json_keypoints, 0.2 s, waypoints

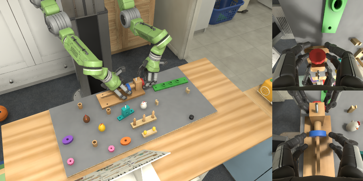R 450 25 49, -1 57 -82, 100 1 -1, 60, tips 18 -38 147, 18 38 146, -18 43 147, -18 -38 146. L 451 143 52, 5 -32 -95, 100 -3 7, 36, tips 18 26 147, 18 -26 146, -18 -30 147, -18 30 147. Base. Camera 1131 -249 869, -59 30 -75, 43 90 2
{"right": {"points": [451.6, -42.5, 147.9, 410.0, 25.1, 49.4, 489.7, 25.7, 48.4], "thumb": [18.3, -37.8, 146.8], "index": [18.4, 37.9, 146.3], "middle": [-18.4, 42.9, 146.8], "ring": [-18.4, -37.7, 146.5]}, "left": {"points": [444.1, 181.9, 165.2, 478.5, 142.4, 53.7, 422.5, 144.2, 49.9], "thumb": [18.4, 26.1, 146.6], "index": [18.4, -26.1, 146.4], "middle": [-18.4, -30.3, 146.9], "ring": [-18.4, 30.5, 147.0]}, "base": [0.0, 0.0, 0.000]}

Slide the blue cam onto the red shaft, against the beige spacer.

{"right": {"points": [451.5, -44.7, 165.0, 420.2, 21.2, 65.3, 478.3, 21.6, 64.3], "thumb": [18.3, -25.8, 146.8], "index": [18.4, 26.1, 146.3], "middle": [-18.4, 31.8, 146.7], "ring": [-18.4, -25.8, 146.5]}, "left": {"points": [444.2, 181.8, 165.2, 478.8, 142.4, 53.6, 422.7, 144.1, 49.8], "thumb": [18.4, 26.3, 146.7], "index": [18.4, -26.4, 146.8], "middle": [-18.4, 9.6, 130.0], "ring": [-18.4, -9.6, 130.1]}}
